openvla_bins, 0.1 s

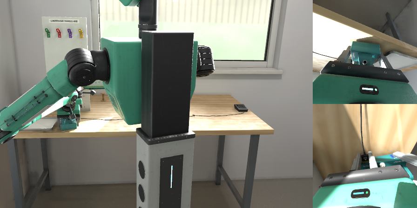R -443 76 1673, -1 95 31, 33 30 -90, 23. L -465 108 1569, -18 74 65, -95 5 -31, 80. Base. Camera 1375, 2 -96 -29

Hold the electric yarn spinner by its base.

130 128 129 128 128 128 0 127 128 128 127 126 128 140 128 128 128
